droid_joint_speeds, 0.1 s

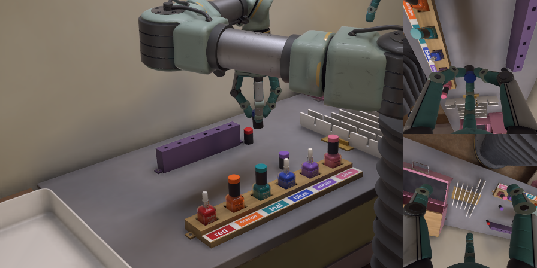R joints 109 32 -80 107 -116 131 121, 433 -130 300, 0 0 -100, 0 100 0, 142, tips 0 -82 147, 71 41 147, -71 41 147. L joints 95 42 -92 105 -122 110 64, 488 203 141, 0 0 -100, 81 58 0, 17, tips 0 17 146, 14 -8 145, -14 -8 145. Torso joints 309. Base. Camera -531 749 616, 85 -34 -41, -40 -91 -6

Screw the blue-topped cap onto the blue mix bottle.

[0.00, 0.00, 0.00, 0.00, 0.00, 0.00, 0.00, 0.00, 0.000, 0.000, 0.000, 0.000, 0.000, 0.000, 0.000, 0.000, 0.000, -0.27, 0.17, 0.40, 0.58, -0.26, 0.30, 2.29, 0.99, 0.000, 0.000, 0.000, 0.000, 0.000, 0.000, 0.000, 0.000, 0.000, 0.000, 0.000, 0.000, 0.00]
